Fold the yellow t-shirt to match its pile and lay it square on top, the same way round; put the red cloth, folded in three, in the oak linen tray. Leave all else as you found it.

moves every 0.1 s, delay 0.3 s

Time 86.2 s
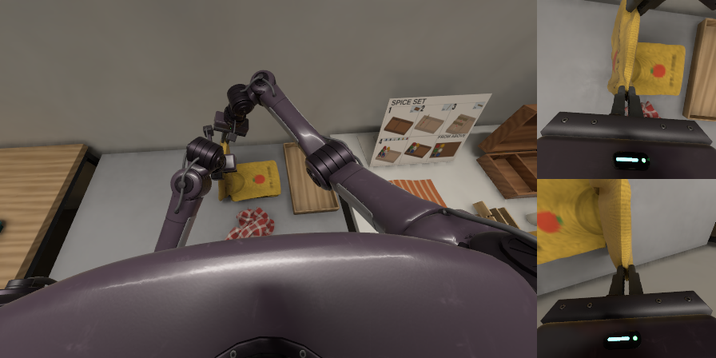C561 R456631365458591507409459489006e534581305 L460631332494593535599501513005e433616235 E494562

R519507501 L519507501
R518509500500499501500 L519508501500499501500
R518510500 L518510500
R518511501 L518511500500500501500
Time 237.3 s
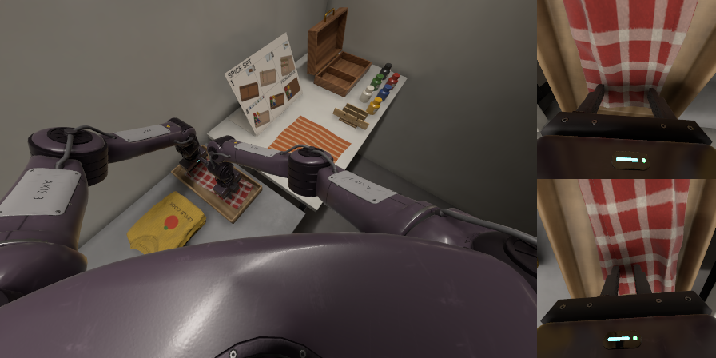C561 R458676328500600499554501584024e521579300 L415677361483598512444501417074e409562296 E494562

R502496500501500501500
R502494501502500503500
R503492503503500505500
R504492504504500505500
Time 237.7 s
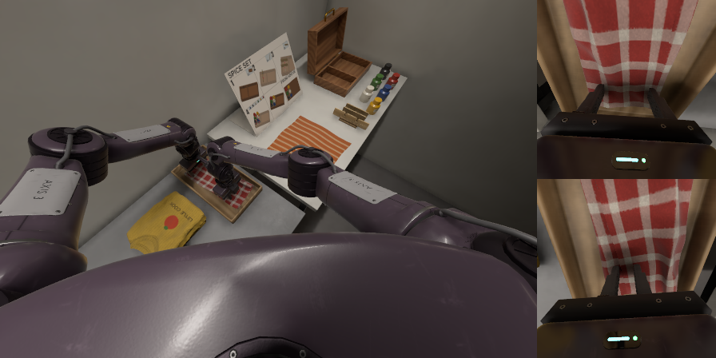C561 R458676328500600499554501584024e521579300 L415677361483598512444501417074e409562296 E494562

R504494505504500506500
R504497505504500506500
R504502505504500506500
R503505505504500506500
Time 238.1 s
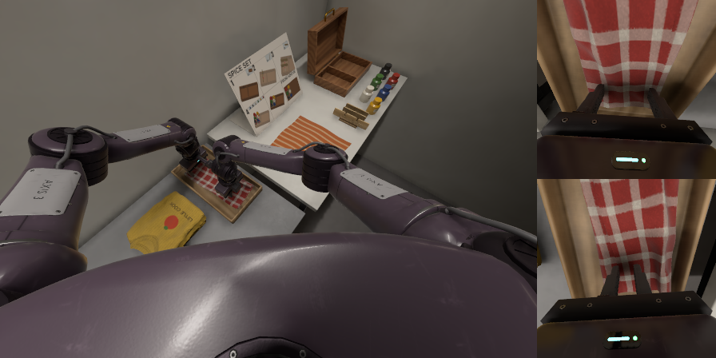C561 R459673330493600504553500585024e530581304 L414677361483598512444501417074e409562296 E494562

R503506504504500505500
R502505502503500503500
hold
hold
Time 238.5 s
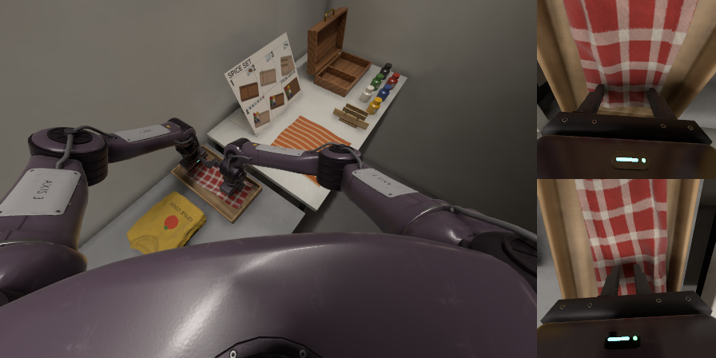C561 R460675332484598510554500584024e539583305 L414677361483598512444501417074e409562296 E494562

R501499500
hold
hold
hold
R501500499
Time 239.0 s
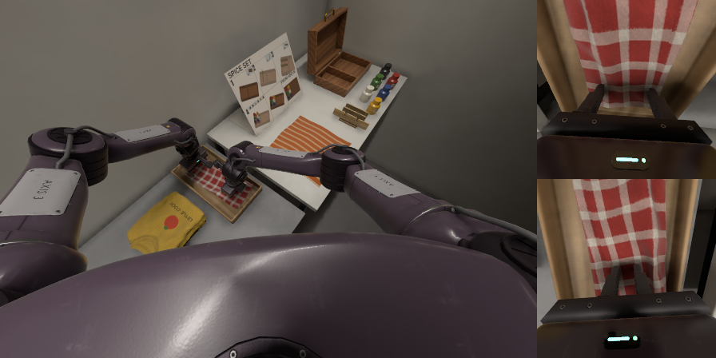C561 R460676333483598512554499584024e542584305 L414677361483598512444501417074e409562296 E494562

hold
R501501499
R500501499
hold
R501500499
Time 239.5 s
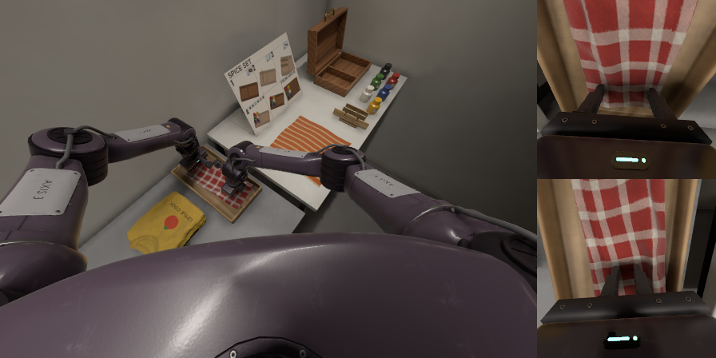C561 R461676333483598512554499584024e542584305 L414677361483598512444501417074e409562296 E494562

R501501500
hold
R501500499
R501500498
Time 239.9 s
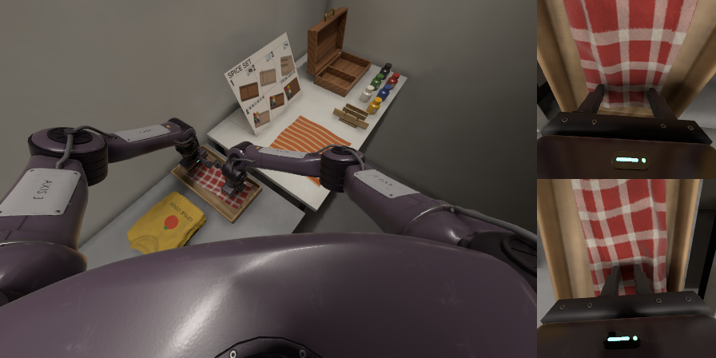C561 R460677333483598512554499584024e541584305 L414677361483598512444501417074e409562296 E494562

R500500497
R499501496
R498501495
R498501494
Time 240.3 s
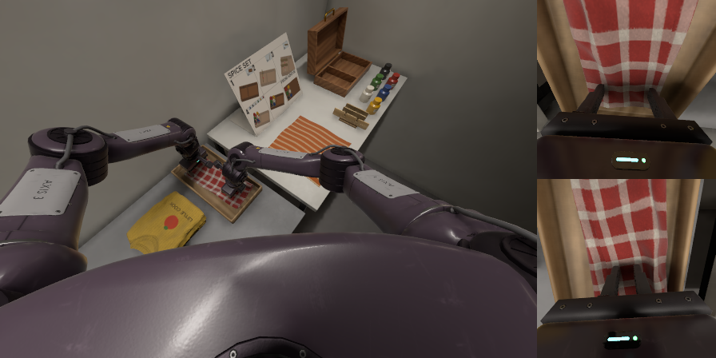C561 R460677333483598512554499584024e541584305 L414677361483598512444501417074e409562296 E494562

R498501494
R498501494
R498502493
R498502493
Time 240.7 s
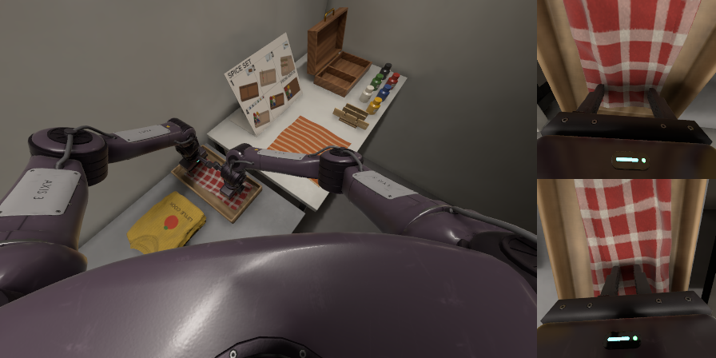C561 R459677331483598512554499584024e540585305 L414677361483598512444501417074e409562296 E494562

R498502493
R498502494
R499502494
hold
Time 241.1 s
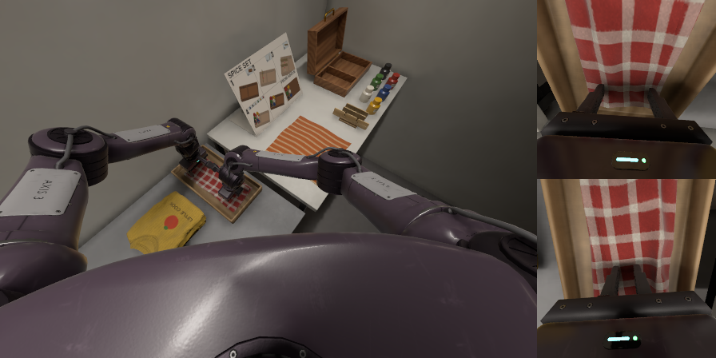C561 R458677329483598512554499584023e540585304 L414677361483598512444501417074e409562296 E494562

R501502496
R501502497
hold
hold
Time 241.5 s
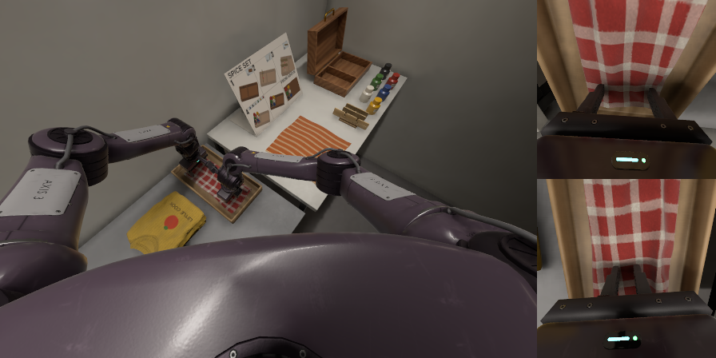C561 R457677328483598512554499584023e539585304 L414677361483598512444501417074e409562296 E494562

R501498499
R501497499500500501500
R500492500501500502500
R500487502502500502490
R497485507503500503483
R494486511504500505500
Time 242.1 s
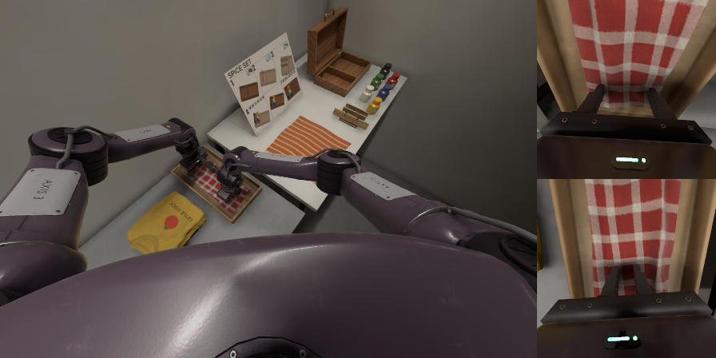C561 R457676328482598512554499584024e540585304 L414677361483598512444501417074e409562296 E494562

R492487516504500506500
R489488520504500507500
R488491521505500506500
R488495520505500505500
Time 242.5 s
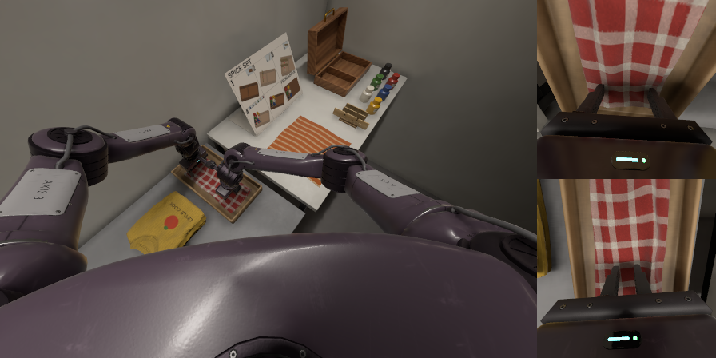C561 R455671331477596516554498584018e543584305 L414677361483598512444501417074e409562296 E494562

R487498521504500505500 L500500499501500500500
R487501522503500504500
R487503521502500504500
R488504519502500504500
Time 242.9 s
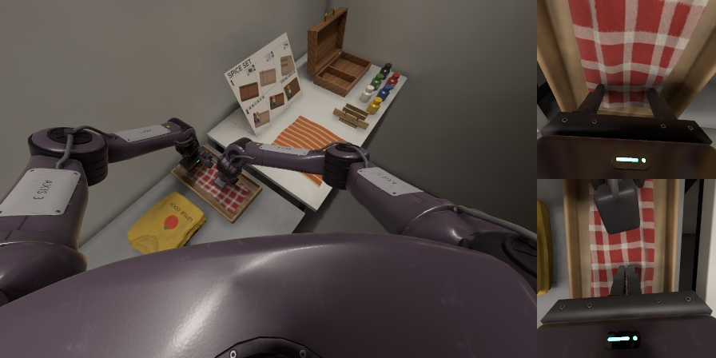C561 R449667340469592522554498584003e543583306 L414677361483598512444501417074e409562296 E494562

R492506515502500503500
R495508510502500502500
R498511506
R499512502
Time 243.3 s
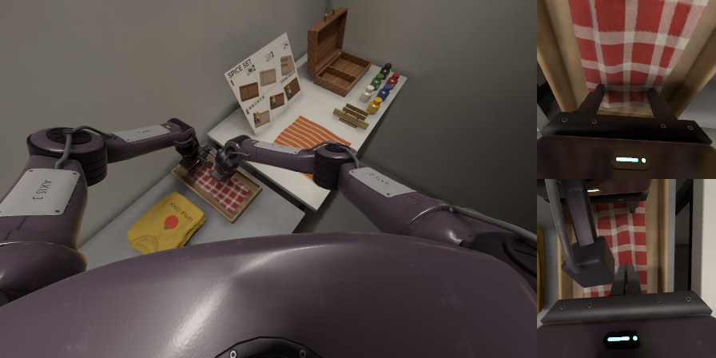C561 R443669350463590525554498584003e536582305 L414677361483598513444501417074e408562296 E494562

R501510500
R502506499501500500497
R503502499
R504499497500500500500
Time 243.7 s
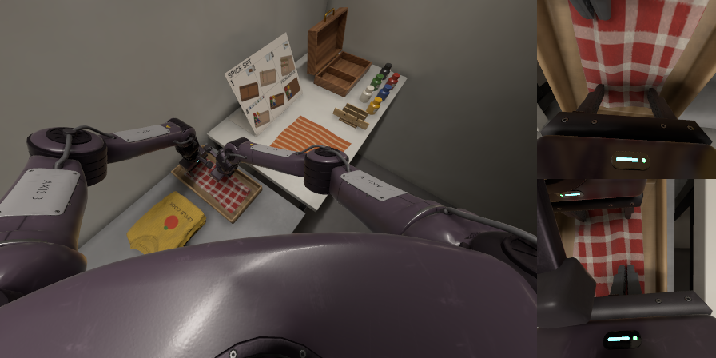C561 R441674353462589527554498584003e531583303 L414677361483598513444501417074e409562296 E494562

R507499495500500500506
R510499493e511500504
R513499490e516500505
R515499490
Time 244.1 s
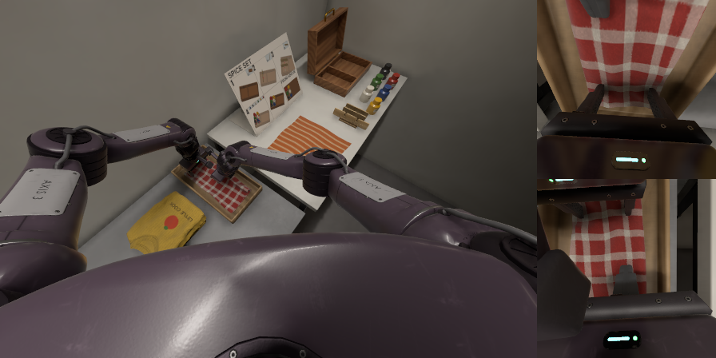C561 R442676353462588527554497584000e531583302 L414677361483598513444501417074e409562296 E494562

R517500489
R517500488
R518500488
R517500488
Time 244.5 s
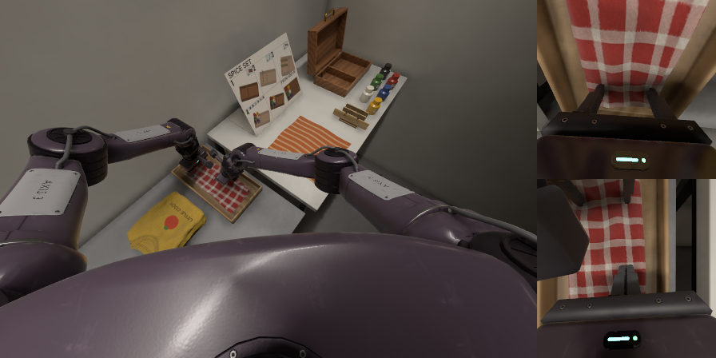C561 R447676349462588528554497584002e539584304 L414677361483598513444501417074e409562296 E494562

R517500488
R518499488
R518499488
R517500489
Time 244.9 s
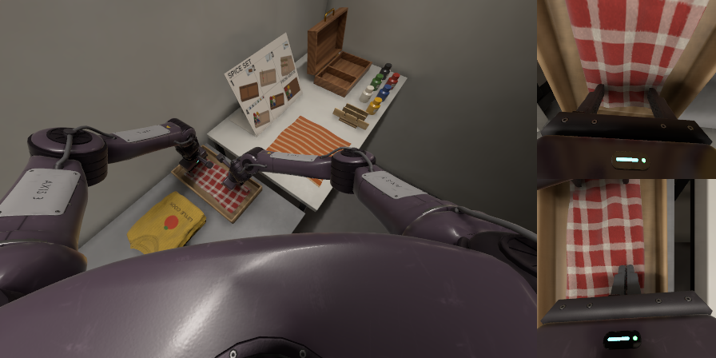C561 R454676345462588528554497584002e549586305 L414677361483598513444501417074e408562296 E494562

R518500489
R518499488e517498500
R517500489e516497500
R516499491
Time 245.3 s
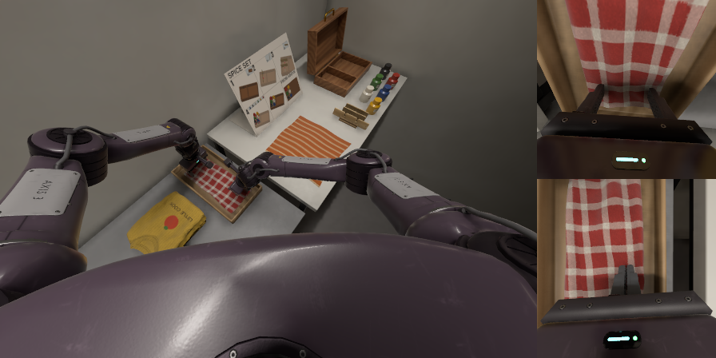C561 R462676340462588528554497584002e559587305 L414677361483598513444501417074e408562296 E494562

R513499492
R510500493
R507500495
R504500497
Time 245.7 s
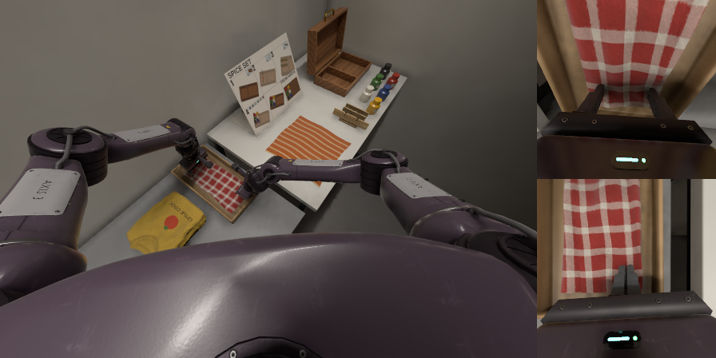C561 R470676335462588527554497584002e567586304 L414677361483598513444501417074e408562296 E494562

R503500498
hold
hold
hold
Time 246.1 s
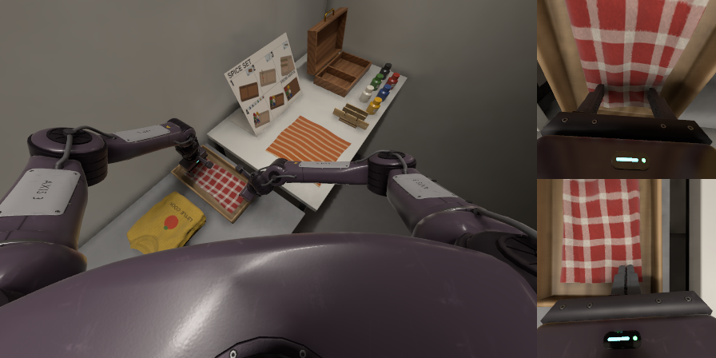C561 R473676334462588527554497584002e570586304 L414677361483598513444501417074e408562296 E494562

hold
hold
R500499500
hold
R500500500
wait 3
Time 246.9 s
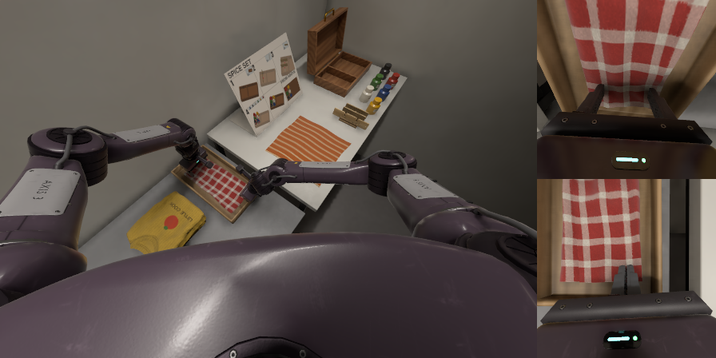C561 R473676333462588527554497584002e570586303 L414677361483598513444501417074e408562296 E494562

R500497499 L500497499
R501493499 L500494499
R501488499 L500487498
R501483499500500500506 L502480497
R502477498 L503473497
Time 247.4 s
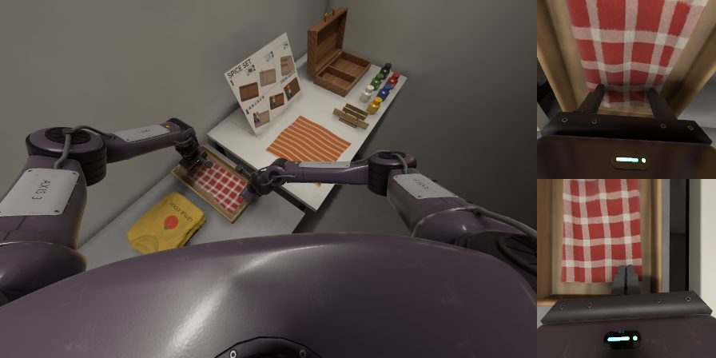C561 R473675333462588527554497584002e570586303 L414676361483598513444501417074e408561296 E494562

R504472498499500500517e505489506 L503469496500500500503
R508469498498500498500e504487508 L503465493
R510467497497500496518e503487507 L504463489500500500505
R513467495497500496500e504487506 L504462486
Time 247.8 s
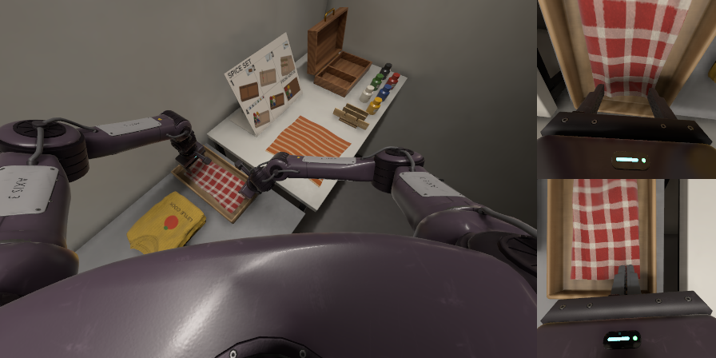C561 R473667333462589527554497584007e573584304 L415667360483598513444502417074e404556295 E494562

R516468495497500496512e505486506 L504463483
R518470495497499496500 L504465481499502500500
R519471495497499495510 L505467481499504500504
R520472495497497495500 L505469480500505500500
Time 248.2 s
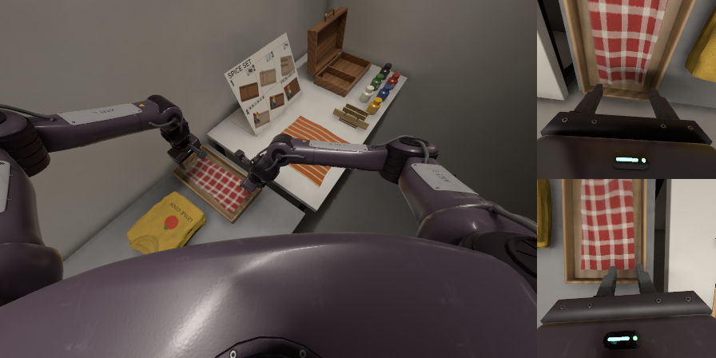C561 R478653332466591523553498584039e576578307 L416651355484598514444502417079e396546291 E494562

R521473496497496495510 L505469478500506500500
R523474496498496494500e507472509 L505469476499507500500
R525475496498495494510e509463510 L505470474499507501504
R527476497497495495500e512462506 L505472472500506501500e489486484
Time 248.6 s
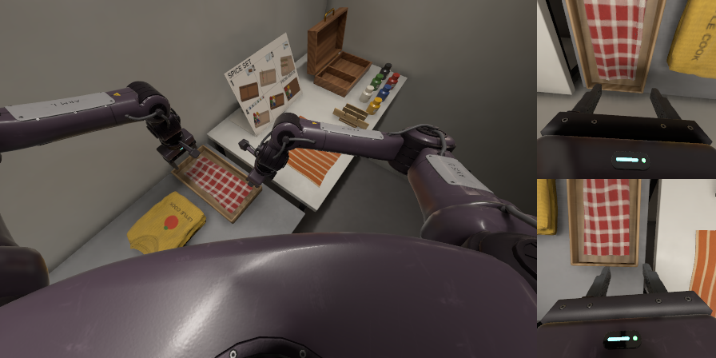C561 R487640330472594519551498586061e579572309 L418636347484598515438502421083e389539284 E494562

R528477496497496495508e513463503 L505473471500506500500e490484483
R528479497498496495500e513464500 L505475471499506500500e491484483
R527481497498496495506e512466497 L504478473499506500500e493484484
R523485498498497496500e510472496 L504483477500505500500e495488487
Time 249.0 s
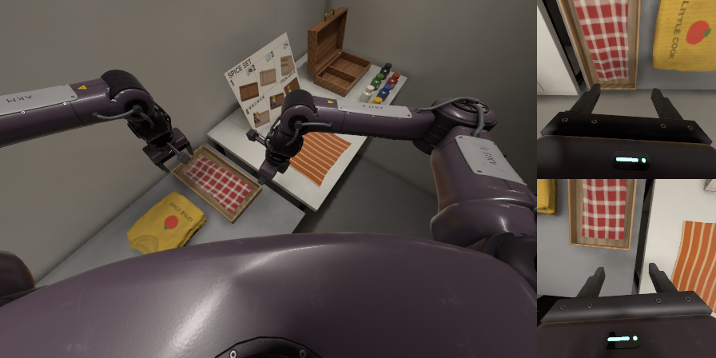C561 R496630329478596515545497589075e584557312 L420625337485598516431502427087e382532276 E494562

R518489498498498497500 L503487481500503500503
R512493499e504485497 L502492487499502500500
R507496499499499499500e501486499 L502495492
R504498499e499493500
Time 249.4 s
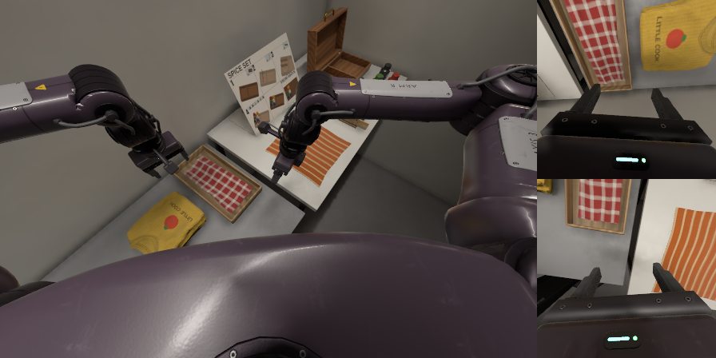C561 R508621329484598511539496592089e590543311 L422614325487598518425502434087e378526268 E494562

hold
hold
hold
hold
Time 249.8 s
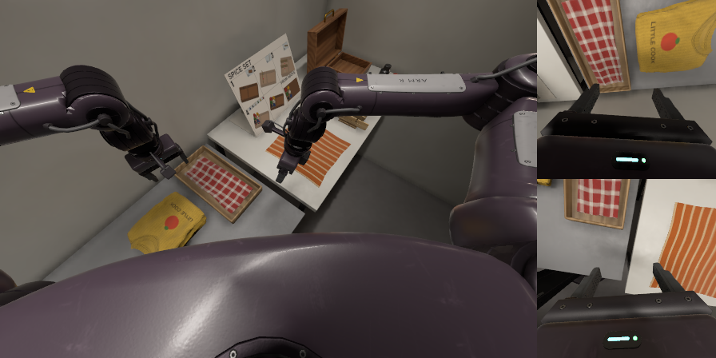C561 R511621328486599509538497592089e592538310 L422614322487598517424501435090e377526265 E494562

hold
hold
hold
hold
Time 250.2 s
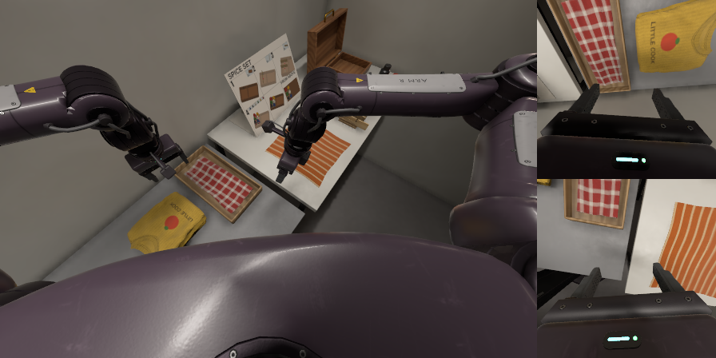C561 R511621328486599509538497592089e592538310 L422614322487598517424501435090e377526265 E494562

hold
hold
hold
hold
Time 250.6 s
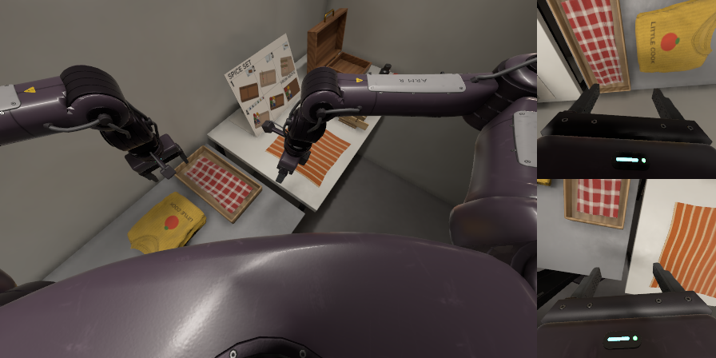C561 R511621328486599509538497592089e592538310 L422614322487598517424501435090e377526265 E494562

done
